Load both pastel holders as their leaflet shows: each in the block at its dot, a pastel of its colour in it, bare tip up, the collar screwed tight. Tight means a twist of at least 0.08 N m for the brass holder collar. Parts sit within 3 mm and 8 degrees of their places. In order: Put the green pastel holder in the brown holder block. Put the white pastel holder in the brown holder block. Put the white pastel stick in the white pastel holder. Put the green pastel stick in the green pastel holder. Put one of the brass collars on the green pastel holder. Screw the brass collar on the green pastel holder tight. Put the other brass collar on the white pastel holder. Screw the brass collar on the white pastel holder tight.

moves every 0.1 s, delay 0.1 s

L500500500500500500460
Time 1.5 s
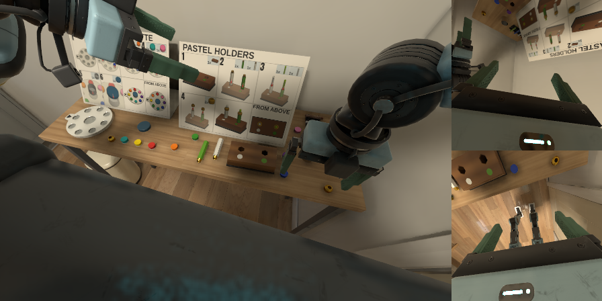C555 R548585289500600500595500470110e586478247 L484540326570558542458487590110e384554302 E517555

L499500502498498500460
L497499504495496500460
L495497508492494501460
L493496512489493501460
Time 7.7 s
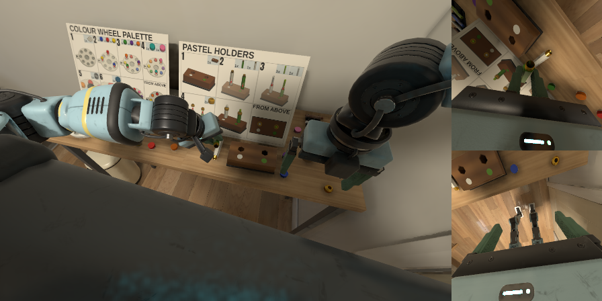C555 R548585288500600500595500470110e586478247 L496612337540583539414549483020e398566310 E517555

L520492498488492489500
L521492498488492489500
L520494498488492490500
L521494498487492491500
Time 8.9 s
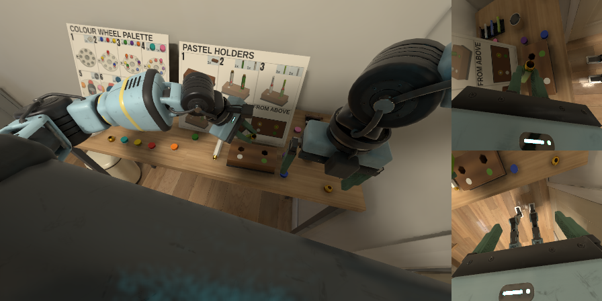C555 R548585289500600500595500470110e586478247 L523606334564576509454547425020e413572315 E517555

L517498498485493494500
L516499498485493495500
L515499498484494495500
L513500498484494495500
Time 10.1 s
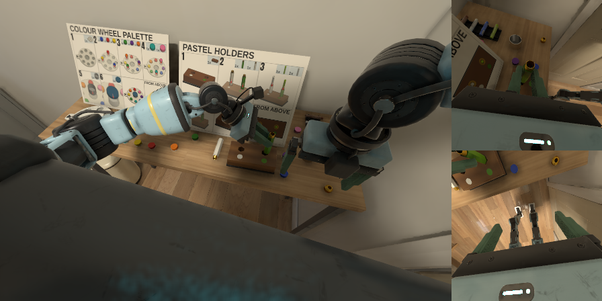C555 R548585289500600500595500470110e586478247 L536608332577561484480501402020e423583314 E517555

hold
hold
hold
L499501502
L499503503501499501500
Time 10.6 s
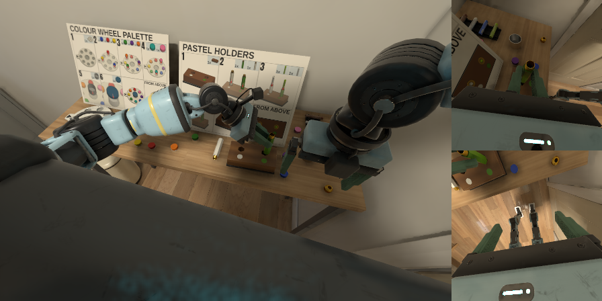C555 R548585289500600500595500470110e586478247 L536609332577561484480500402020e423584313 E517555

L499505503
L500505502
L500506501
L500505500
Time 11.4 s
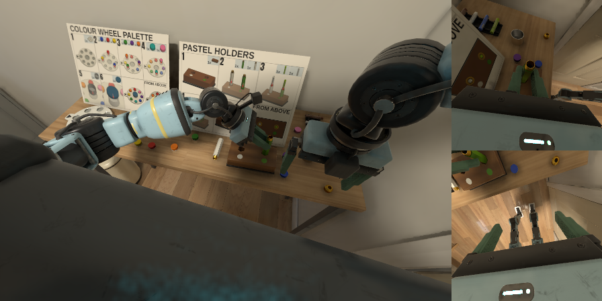C555 R548585289500600500595500470110e586478247 L536613333577562485481500402020e423585313 E517555

L501505499
L501505499
L501505500
L501506500
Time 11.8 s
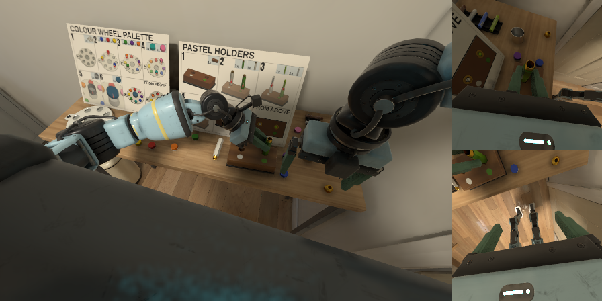C555 R548585289500600500595500470110e586478247 L536615333577562485481501402020e424586312 E517555

L501505499
L501505499
L501505500
L501506500
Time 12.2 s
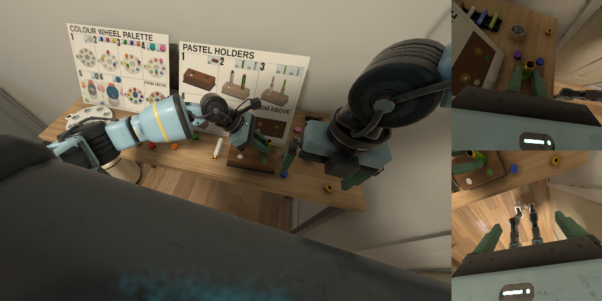C555 R548585289500600500595500470110e586478247 L536618333577562485481501402020e424587312 E517555

L501505500
L501505499
L501505499
L500500500
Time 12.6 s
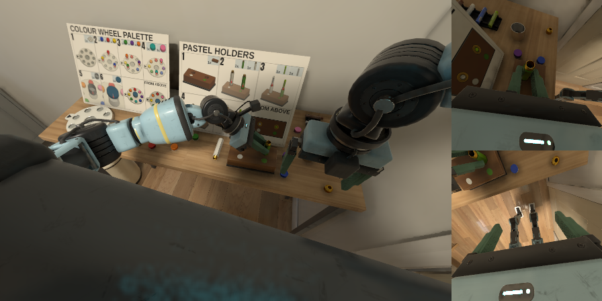C555 R548585289501600500595500470110e586478247 L536619334577562485481501402020e424588311 E517555

L501500500
hold
hold
hold
hold
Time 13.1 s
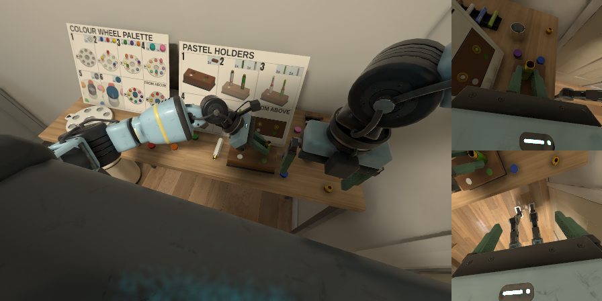C555 R548585289500600500595500470110e586478247 L536619333577562485481500402020e424588311 E517555

L501500500500500500514
hold
hold
L500500500
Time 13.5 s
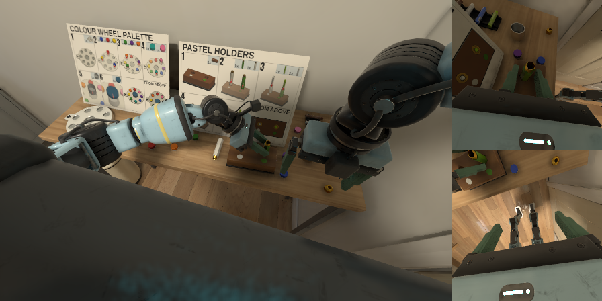C555 R548585289500600500595500470110e586478247 L536619333577562485481500402034e424588311 E517555

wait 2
L494491501
L487480503
L481471505504501500500
L479470504508503502500
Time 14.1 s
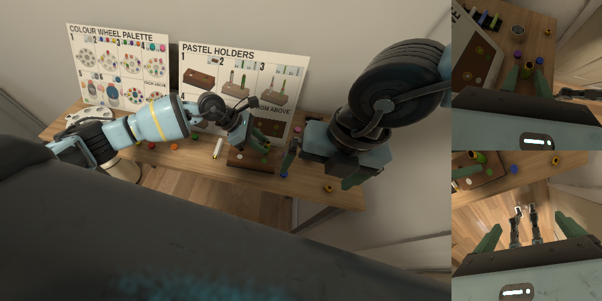C555 R548585289500600500595500470110e586478247 L533615334577562485481501402034e421586312 E517555

L483473504513505503500
L489478503516506503500
L492482502517506504500
L493484501517507505500
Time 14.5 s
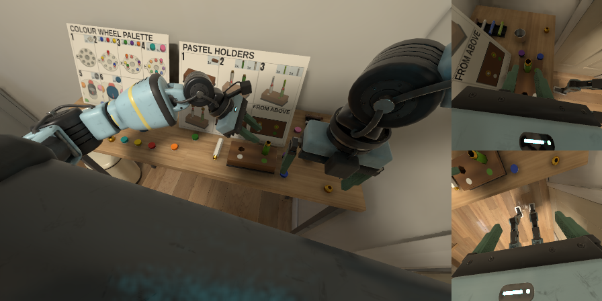C555 R548585289500600500595500470110e586478247 L527604335574566491475515404034e415578314 E517555

L491486501516507505500
L490488501516507505500
L490490501516507505500
L490491501516507506500
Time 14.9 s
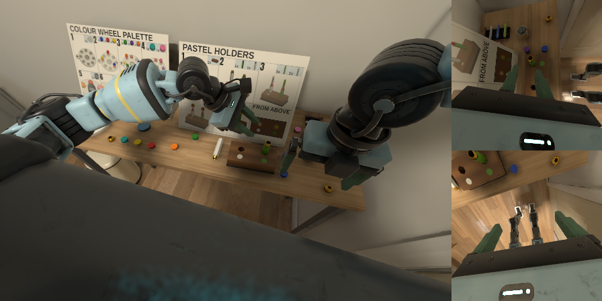C555 R548585289500600500595500470110e586478247 L522597336568573503463538415034e413572315 E517555

L489492501516508507500
L489494500515508507500
L488496500515508507500
L487498501515508508500
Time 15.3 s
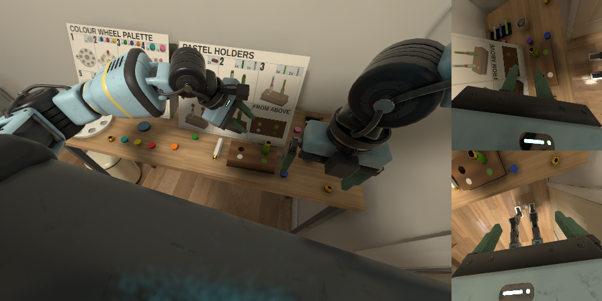C555 R548585289500600500595500470110e586478247 L518593336562577513449552431034e410568316 E517555

L488498501514508508500
L488500500514508509500
L487502500514508509500
L487504501513509510500e495491500
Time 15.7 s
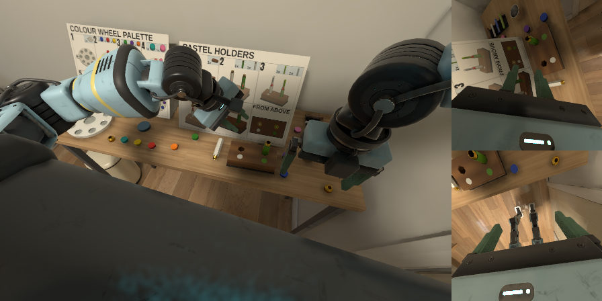C555 R548585289500600500595500470110e586478247 L512593336554581524435558451034e408564316 E517555

L487507501513509510500e496492500
L488507500513509510500
L487510500512508511500
L488511501512508511500
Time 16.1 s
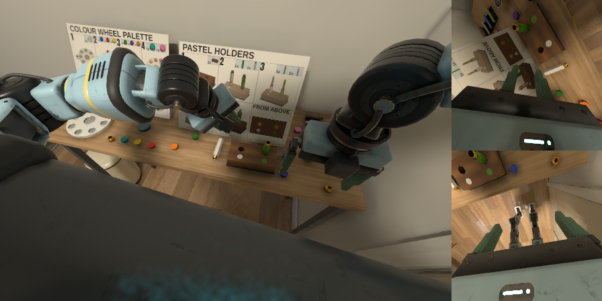C555 R548585288500600500595500470110e586478247 L507595336546582533421555472034e406561316 E517555

L488514500512509512500
L488515500511509512500
L489516500511509512500
L490519500510508512500
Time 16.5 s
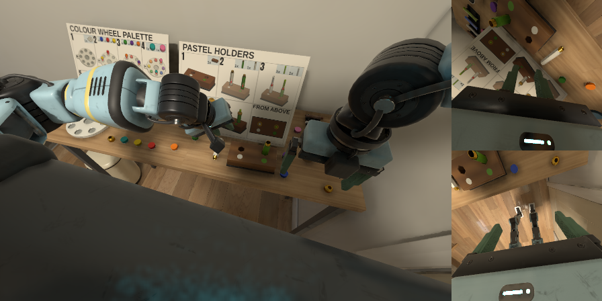C555 R548585288500600500595500470110e586478247 L501601336536583543410543492034e405561316 E517555

L491521500510508513500
L491523500510509514500e505503501
L492525500509509514500e506504502
L492526501509508513500e508506502
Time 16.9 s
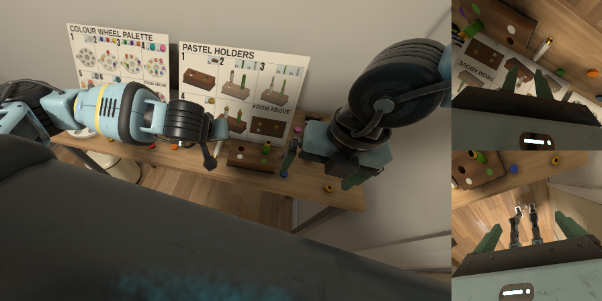C555 R548585289500600500595500470110e586478247 L498609336527582550404527508034e407563316 E517555

L494525501508507512500
L496519503506506510500
L499517503504504507500
L500515503502502504500
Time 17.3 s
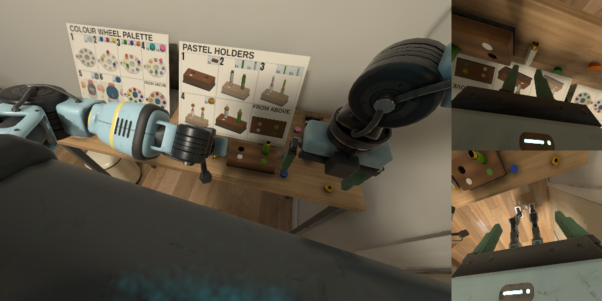C555 R548585289500600500595500470110e586478247 L494620337517579558403504523034e410566316 E517555

L500509503501501502500
L500503501
hold
hold
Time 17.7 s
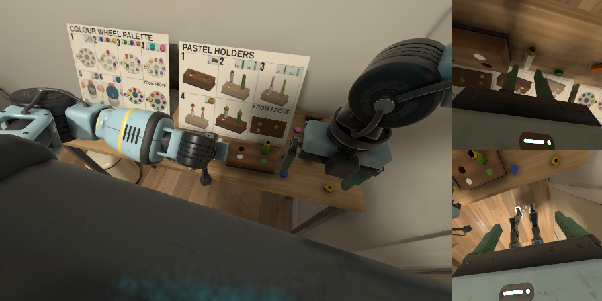C555 R548585289500600500595500470110e586478247 L494625338515579560403500525034e412568316 E517555

L501507502
L501514505500499500500
L501518506
L501517506500499500500
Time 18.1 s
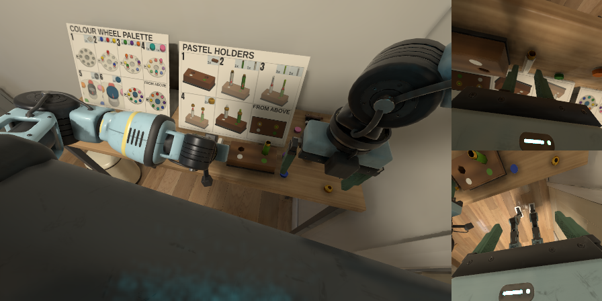C555 R548585288500600500595500470110e586478247 L494629340515579560403500524034e412570316 E517555

L500515504
L500511503
L500505502
hold
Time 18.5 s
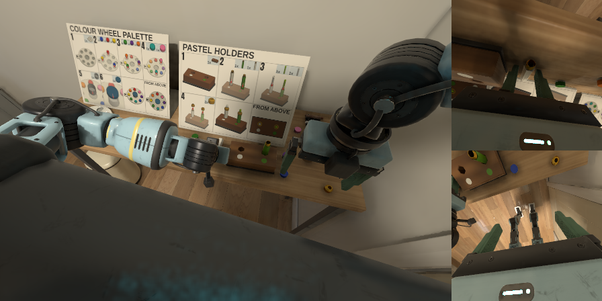C555 R548585288500600500595500470110e586478247 L495634341514579560403500524034e413573315 E517555

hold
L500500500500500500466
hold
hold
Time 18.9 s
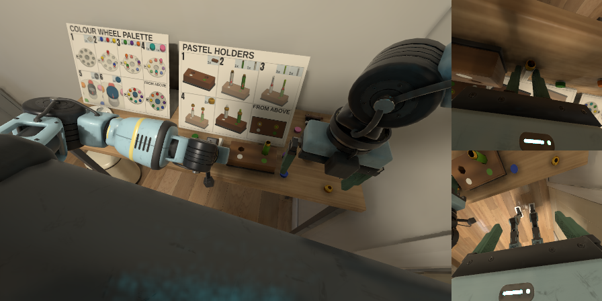C555 R548585289500600500595500470110e586478247 L495634342514579560403500524020e413573315 E517555

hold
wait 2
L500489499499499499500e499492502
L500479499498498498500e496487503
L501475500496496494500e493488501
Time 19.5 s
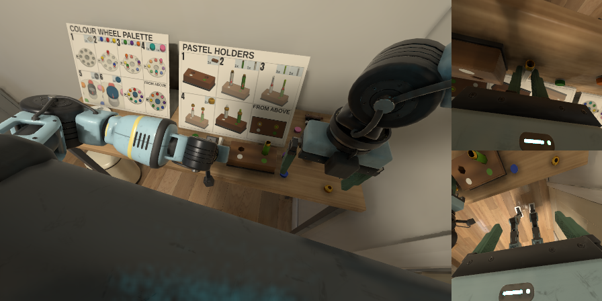C555 R548585289500600500595500470110e586478247 L495631341515579560403501523020e413572316 E517555

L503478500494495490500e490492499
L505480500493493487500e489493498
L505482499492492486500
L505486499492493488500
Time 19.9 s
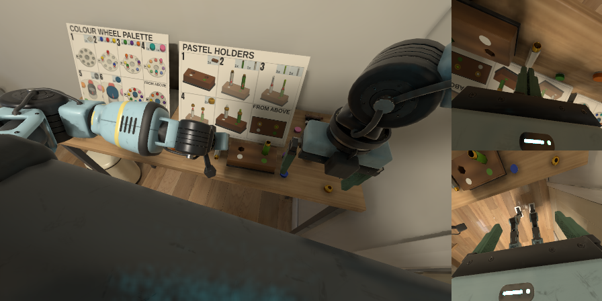C555 R548585289500600500595500470110e586478247 L496622341522581554403518513000e409568316 E517555

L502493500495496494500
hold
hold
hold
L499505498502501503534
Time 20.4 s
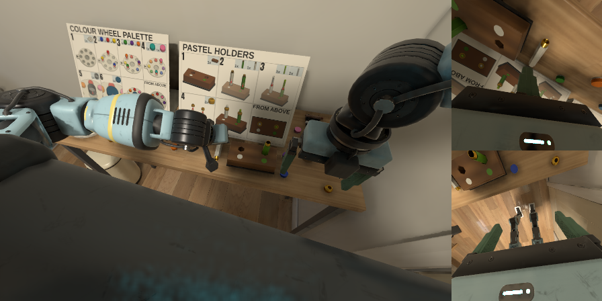C555 R548585289500600500595500470110e586478247 L497619341526582550404527507000e407567315 E517555

L498509496504502507500
L497508493506503510500
L496503491508503512500
L496498491508503513500
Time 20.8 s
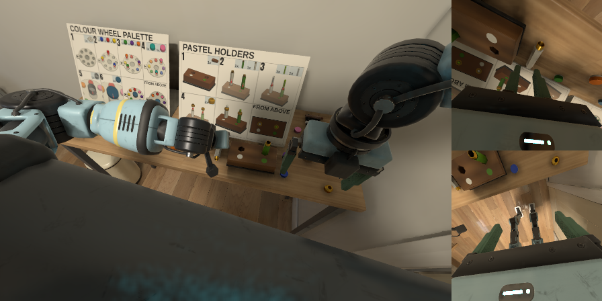C555 R548585289500600500595500470110e586478247 L496621340522582553402520510026e410568316 E517555

L496495494506503511500
L498503499503502507500
L500512504
L500511503
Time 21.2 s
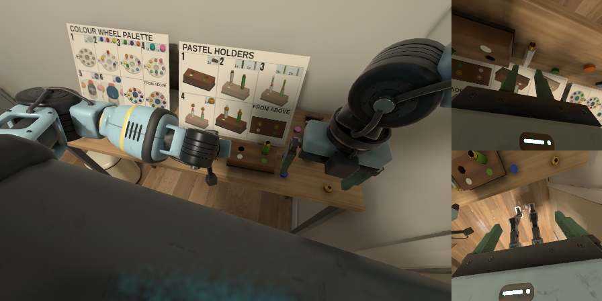C555 R548585289500600500595500470110e586478247 L495622337510579560401501515034e415568318 E517555

L500504501500500500500
hold
hold
L500506502
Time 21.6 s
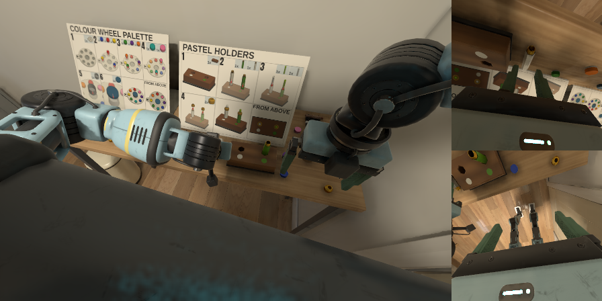C555 R548585289500600500595500470110e586478247 L495624338510579561401500516034e415570317 E517555

L501514504e502503500
L501518505
L501518506
L501515505
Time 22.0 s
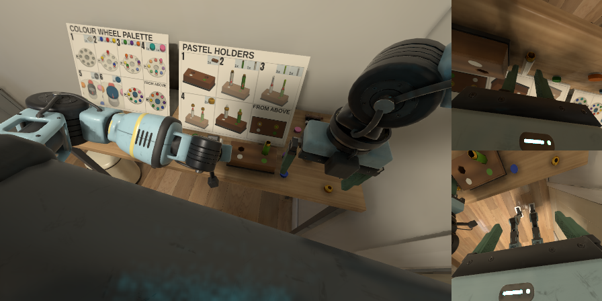C555 R548585288500600500595500470110e586478247 L495630339510579561401500515034e416571317 E517555

L501511503
L500506501501500500500
L500502500
L500500500500500500500
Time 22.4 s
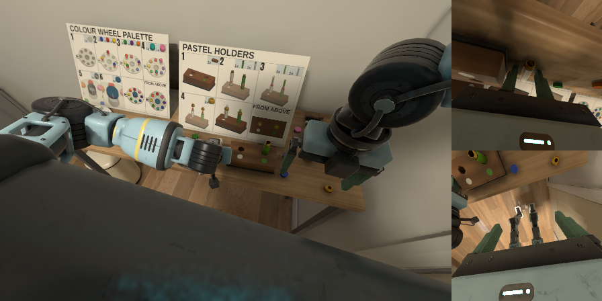C555 R548585288500600500595500470110e586478247 L495634341509579561401500515034e417573316 E517555

L500500500500500500466
hold
hold
hold
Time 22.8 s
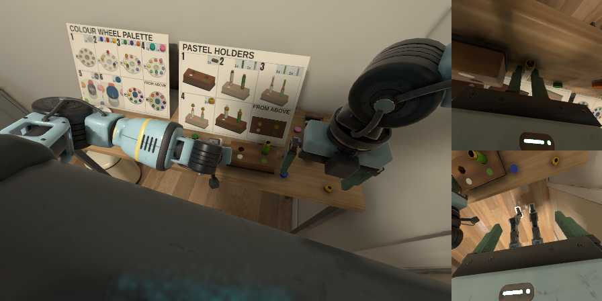C555 R548585288500600500595500470110e586478247 L495634341509578561401500515020e417574316 E517555

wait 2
L500489500499499499500
L501477500498498497500
L502474500496497493500e492487502
L503477500494494489500e489489500
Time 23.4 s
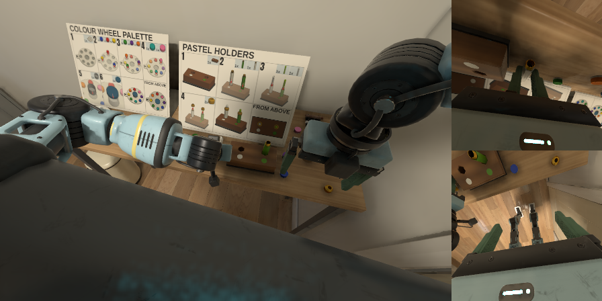C555 R548585288500600500595500470110e586478247 L495631341510579561401501514020e416572317 E517555

L504479500493492487500e488493497
L505481499492492486500e488495496
L506484499491492485500e488497497
L506486499491492486500e489498497
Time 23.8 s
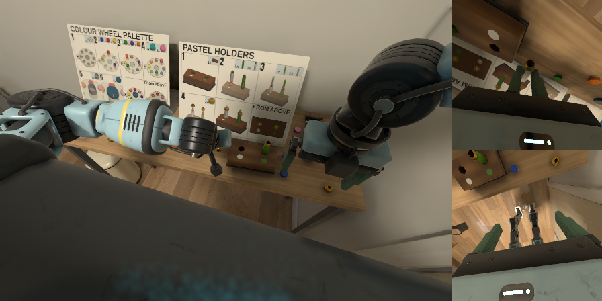C555 R548585289500600500595500470110e586478247 L497620341520582554402522503020e411568316 E517555

L506486500491492486500e491498496
L507486500490492486500
L507489499489492487500
L507490499489492488500
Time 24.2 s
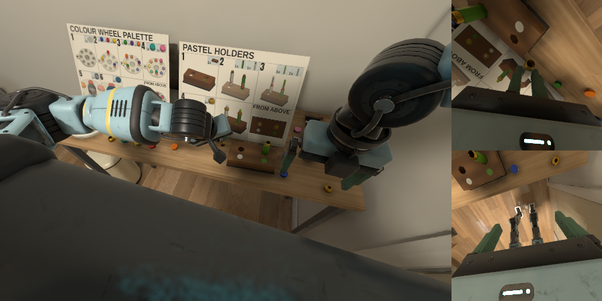C555 R548585289500600500595500470110e586478247 L500614340532584545410542486020e407567315 E517555

L507491499489491488500
L508491499489491488500
L508492499488492489500
L508494499487492489500
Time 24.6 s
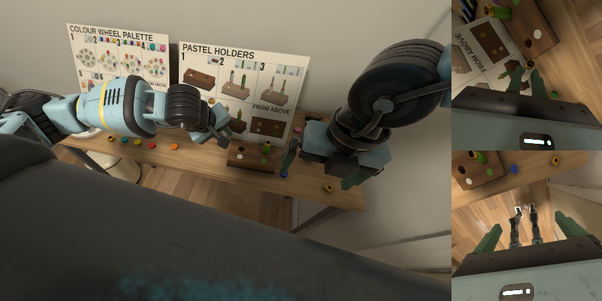C555 R548585289500600500595500470110e586478247 L503610340542584535422553467020e405568313 E517555

L508494500487492489500e498500499
L508495499487492490500
L508495499486492490500
L508496499486492490500
